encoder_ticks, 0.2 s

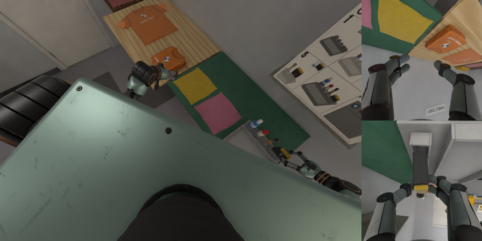R joints -6 49 49 116 -70 147, 389 -505 98, 46 62 -63, -85 51 -12, 21, tips 0 -19 145, 12 18 146, -12 19 146. L joints -14 17 131 10 -71 -78, 485 277 275, 71 0 -71, 0 100 0, 50, tips 0 34 146, 12 -33 147, -12 -33 147. Torso joints 885. Base. Camera 98 21 817, 28 14 -95, 43 -90 0
1979,2601,2608,3365,1252,3722,21,0,-19,145,12,18,146,-12,19,146,1893,2247,3541,2156,1235,1161,50,0,34,146,12,-33,147,-12,-33,147,885,0,0,2048

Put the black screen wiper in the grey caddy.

1990,2591,2590,3352,1250,3716,6,0,-6,141,12,8,143,-12,8,143,1892,2247,3541,2156,1235,1162,50,0,34,146,12,-33,147,-12,-33,147,885,0,0,2048
